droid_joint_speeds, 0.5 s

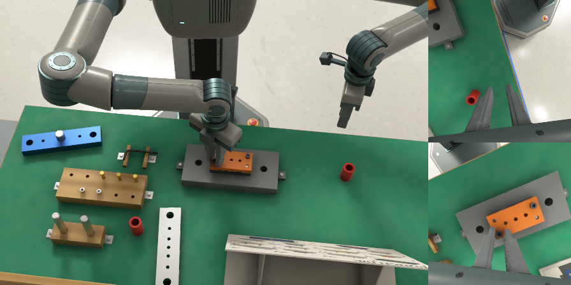R joints 98 14 -98 106 -84 82 -50, 522 21 933, 0 0 -100, 63 78 0, 18. L joints 111 71 -102 131 -80 92 -49, 435 366 987, 0 0 -100, -95 31 0, 28. Torso joints 665. Base. Camera 1268 0 2117, -56 1 -83, 2 100 0

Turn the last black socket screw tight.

[-0.06, 0.01, 0.07, 0.00, -0.04, 0.07, -2.07, 0.86, 0.00, 0.00, 0.00, 0.00, 0.00, 0.00, 0.00, 0.79, 0.001, 0.000, 0.000, 0.000]
